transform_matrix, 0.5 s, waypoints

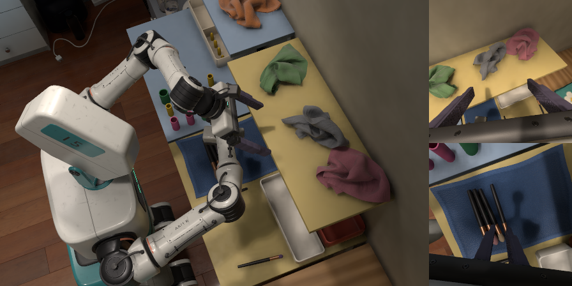R 441 101 63, 0 0 -100, 89 -46 0, 25. L 503 -53 463, 62 -17 -77, -26 -96 0, 128. Base. Camera 267 -600 1515, 9 46 -88, 93 -35 -9
right matrix: 0.456 0.890 0.002 0.441 0.890 -0.456 -0.001 0.101 0.000 0.002 -1.000 0.063; gripper: 0.025
left matrix: 0.740 -0.263 0.620 0.503 -0.203 -0.965 -0.167 -0.053 0.642 -0.002 -0.767 0.463; gripper: 0.128
base: 0.000 0.000 0.000

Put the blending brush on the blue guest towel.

right matrix: 0.864 0.503 -0.003 0.414 0.503 -0.864 -0.001 0.039 -0.003 -0.001 -1.000 0.066
left matrix: 0.740 -0.262 0.619 0.503 -0.203 -0.965 -0.167 -0.053 0.641 -0.002 -0.767 0.463
